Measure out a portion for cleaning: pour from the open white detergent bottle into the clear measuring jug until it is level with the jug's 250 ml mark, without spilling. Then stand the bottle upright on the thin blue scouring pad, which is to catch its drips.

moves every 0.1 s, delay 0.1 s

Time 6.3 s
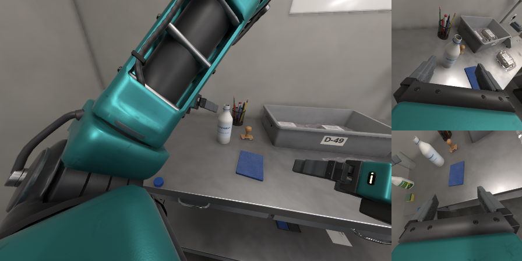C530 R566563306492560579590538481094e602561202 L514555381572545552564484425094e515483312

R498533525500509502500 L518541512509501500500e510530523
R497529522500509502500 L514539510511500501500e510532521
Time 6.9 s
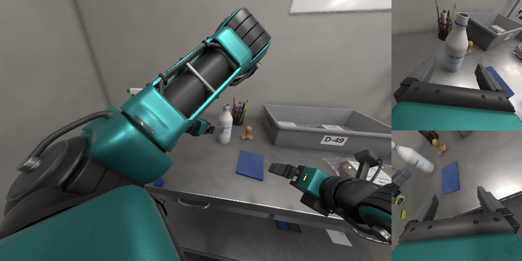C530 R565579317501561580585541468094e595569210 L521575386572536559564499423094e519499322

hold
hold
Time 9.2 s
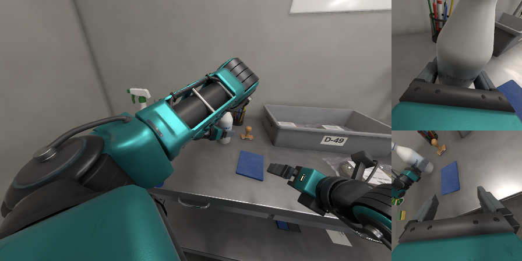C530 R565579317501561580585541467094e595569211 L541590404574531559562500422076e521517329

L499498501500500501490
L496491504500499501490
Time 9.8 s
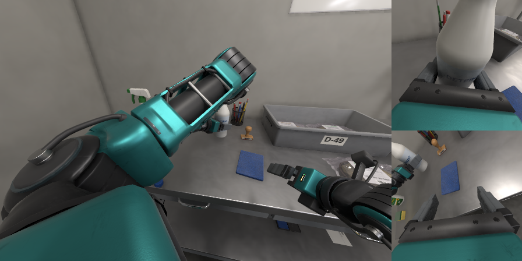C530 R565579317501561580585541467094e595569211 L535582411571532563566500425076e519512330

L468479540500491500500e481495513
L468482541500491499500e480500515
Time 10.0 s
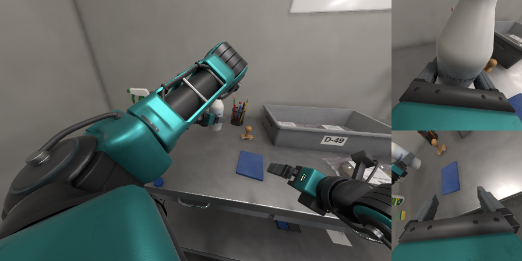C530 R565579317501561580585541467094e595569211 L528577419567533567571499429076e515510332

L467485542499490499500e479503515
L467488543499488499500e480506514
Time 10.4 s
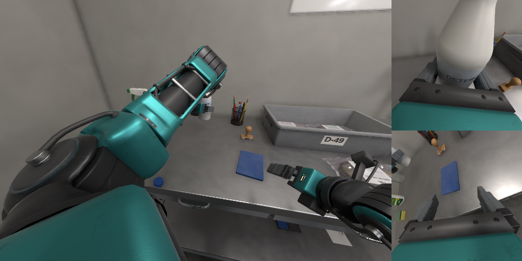C530 R565579317501561580585541467094e595569210 L514571439556533576581497441076e506511339

L468493545500484498500e480516514
L470495542500482497500e482518512
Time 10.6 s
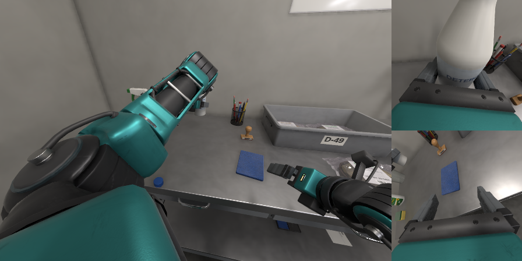C530 R565579317501561580585541467094e595569211 L507569449548533581587496451076e501514342

L473498539500481496500e483521511
L478501533500482496500e488525508
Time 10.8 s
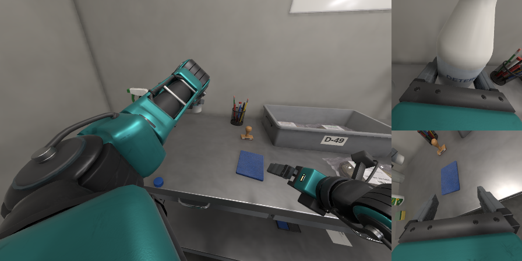C530 R565579317501561579585541467094e595569210 L500569458537532587593494463076e496518345

L480504528500482496500e491529506
L482508521500482495500e493529504
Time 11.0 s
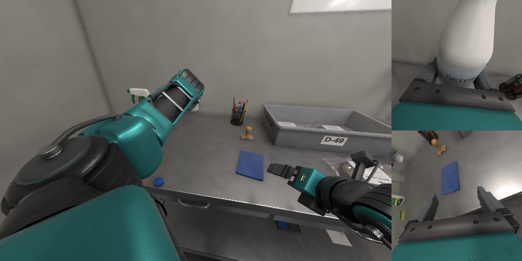C530 R565579317501561580585541467094e595569210 L495570466525532591597491476076e493524347

Re500499500 L483510514500484495500e491526504
L484510508499488495500e492520503
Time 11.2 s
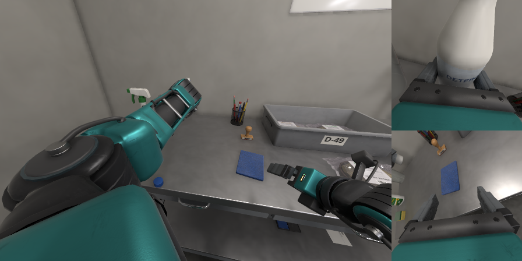C530 R565579317501561579585541467094e595569210 L491571470514531594599487490076e491530348

L485509504499492496500e493515501
L492505502500496498500
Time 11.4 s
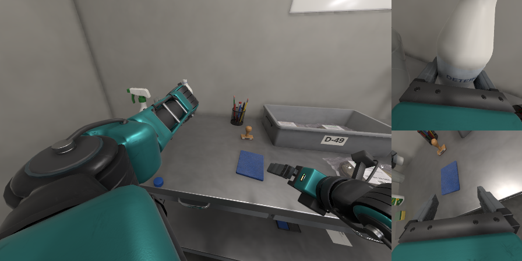C530 R565579317501561579585541467094e595569210 L487574471507531595599484498076e489534349

L497501500
hold
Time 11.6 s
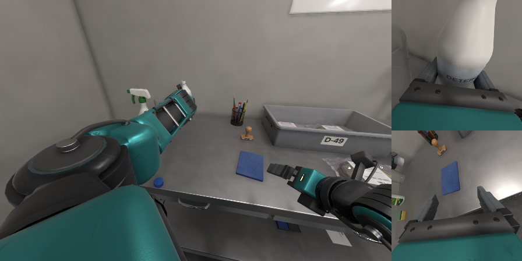C530 R565580317501561579585541467094e595569210 L486575472506531595598482500076e488538349

hold
hold
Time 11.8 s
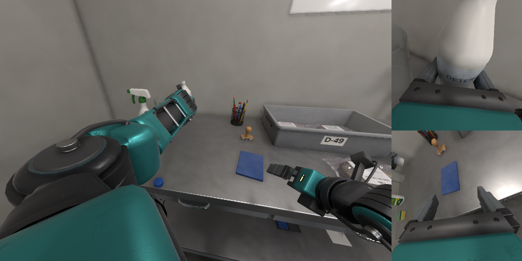C530 R565580317501561579585541467094e595570210 L486575472506531595598483500076e488538349

hold
L503498499500500497500
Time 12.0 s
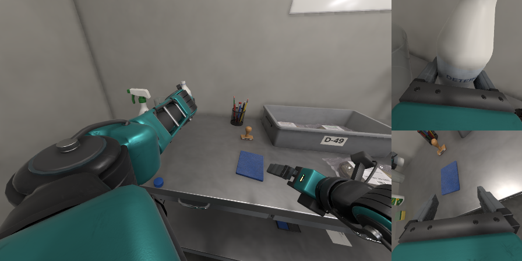C530 R565580317501561579585541467094e595570210 L486575472506531595598483500076e488538349

L505498499500500493500
L506497499499500490500
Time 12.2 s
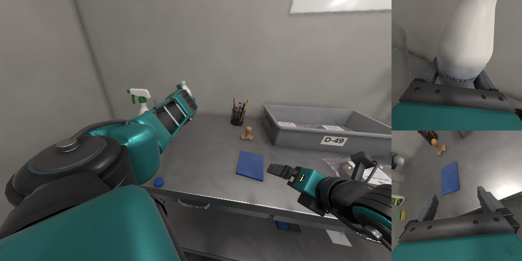C530 R565580317501561579585541467094e595570210 L487575472507531595598479500076e488537349

L505496499499500487500e502499499
L504495498500500485500e504500500
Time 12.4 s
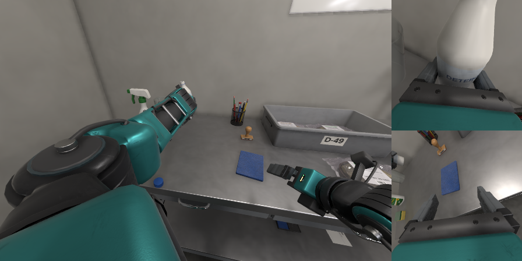C530 R565580317501561579585541467094e595569210 L488575472509531595596471500076e488537349

L503494498500500483500e500495500
L500491499499500482500e496493501
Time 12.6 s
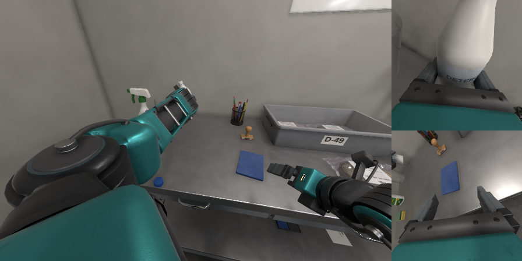C530 R565579317501561580585541467094e595569210 L489573471514529595590456500076e488536349

L498491499499500482500e493492502
L497490499499500482500e493491502
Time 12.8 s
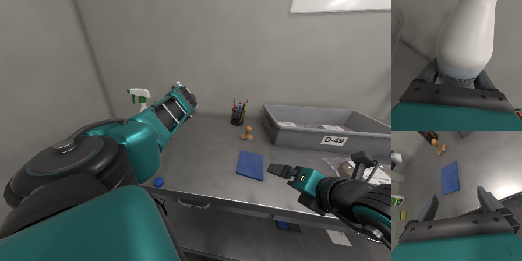C530 R565579317501561579585541467094e595569210 L489572471517529594585447501076e488535349

L497487499499500482500e492490502
L497486499499500482500
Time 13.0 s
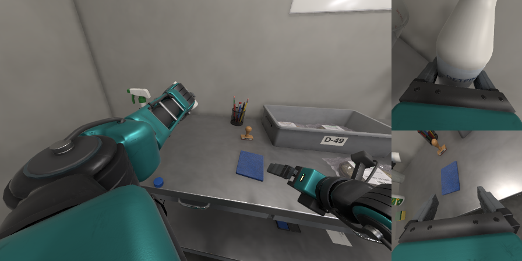C530 R565579317501561580585541467094e595569210 L488570471521527594576435501076e486533349

L497486500499500483500
L498487500499500483500e496498501
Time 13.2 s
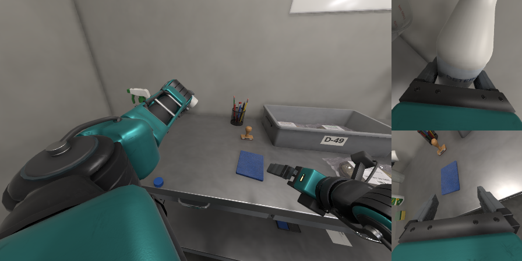C530 R565579317501561579585541467094e595569210 L487567471525524594566425502076e484531350

L500490500500500482500
L504493499500500482500
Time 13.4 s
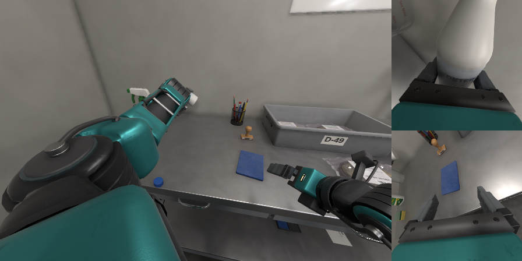C530 R565579317501561579585541467094e595569210 L487564471528521594556417502076e483530350

L505494499499500482500
L506493499499500482500
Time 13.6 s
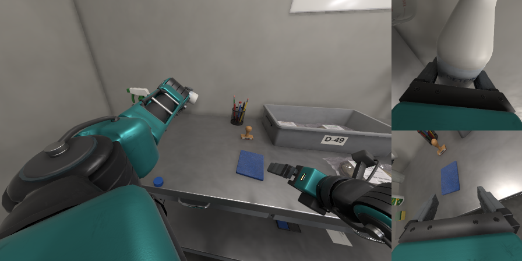C530 R565579317501561579585541467094e595569211 L488563471530517594543410503076e482530350

L505491500499500482500
L503489500499500483500
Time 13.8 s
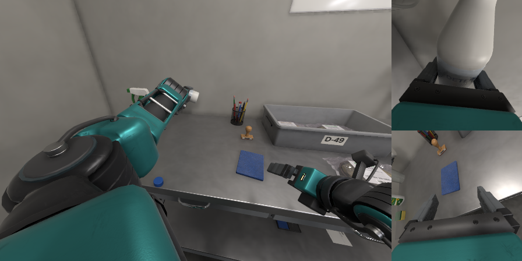C530 R565579317501561580585541467094e595569211 L489561471533514594530405504076e482530350

L502487499500500483500e499499501
L501487499500500485500e501499501
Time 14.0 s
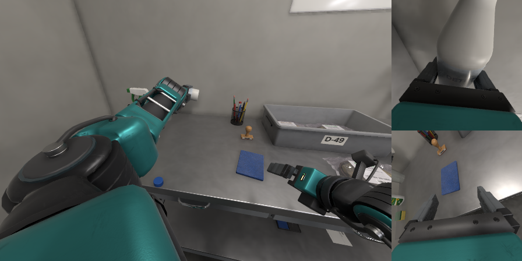C530 R565579317501561579585541467094e595569211 L490559471534510594517401504076e480529350

L501489500500501488500
L500490500500500491500
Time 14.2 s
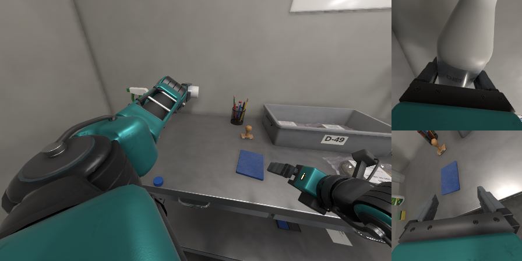C530 R565579317501561580585541467094e595570211 L490557471535506593506400504076e481530350

L498493499499500494500
L500492499500500495500
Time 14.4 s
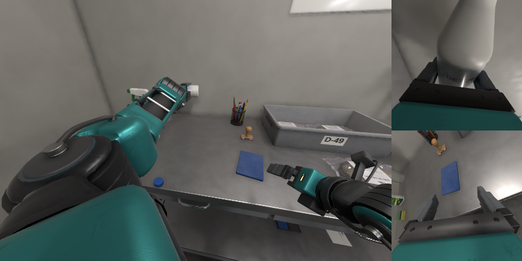C530 R565579317501561579585541467094e595569210 L490555471535504593499400505076e480530350

L499493500500500495500
hold
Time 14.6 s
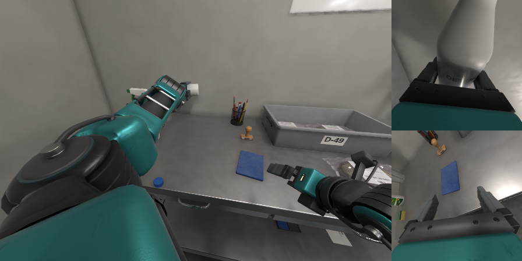C530 R565579317501561580585541467094e595569211 L490554471536503593495400505075e480528350

hold
hold
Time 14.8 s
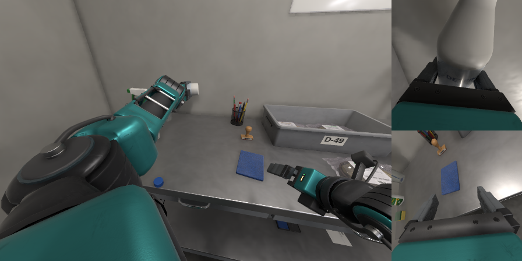C530 R565579317501561579585541467094e595569210 L490554471536502593493400505075e479528350

L500498499
hold
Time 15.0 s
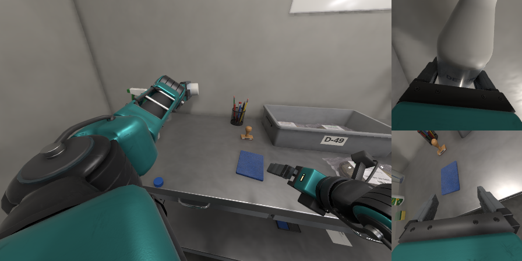C530 R565579317501561580585541467094e595569210 L489553471536502593493400505075e479528350

hold
L500499500
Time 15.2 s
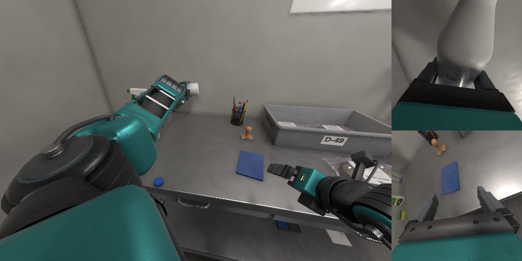C530 R565579317501561580585541467094e595569210 L490553471536502593494400505075e480528350

hold
hold
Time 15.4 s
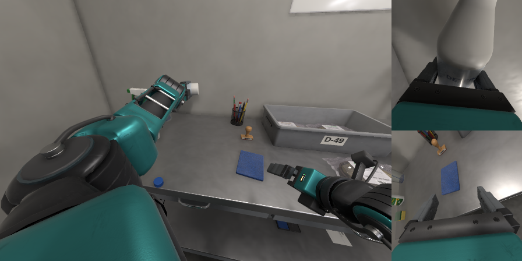C530 R565579317501561580585541467094e595569210 L490553471536502593494400505075e480528350

hold
hold
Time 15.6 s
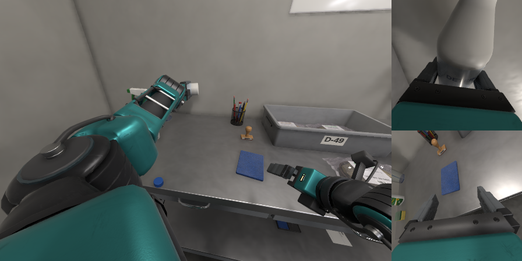C530 R565579317501561580585541467094e595569210 L490553471536502593494400505075e479528350

hold
hold
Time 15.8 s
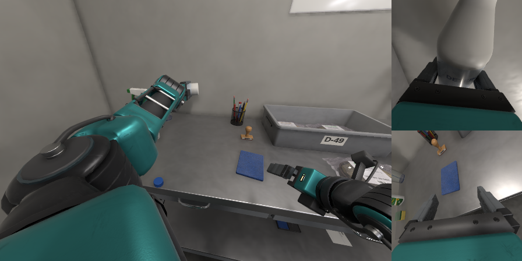C530 R565579317501561580585541467094e595569210 L490553471536502593494400505075e479528350

hold
hold
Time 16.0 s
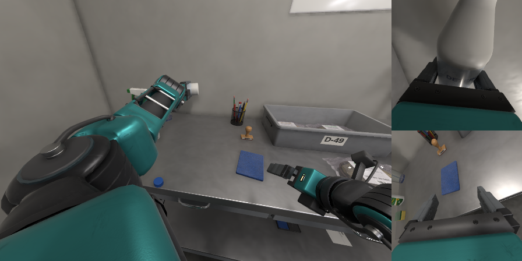C530 R565579317501561580585541467094e595569210 L490553471536502593494400505075e479528350

hold
hold
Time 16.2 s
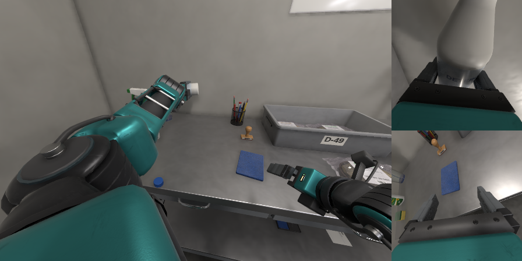C530 R565579317501561580585541467094e595569210 L490553471536502593494400505075e479528350

hold
hold
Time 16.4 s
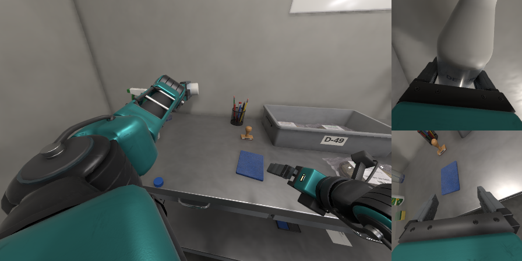C530 R565579317501561580585541467094e595569211 L490553471536502593494400505075e479528350

hold
hold
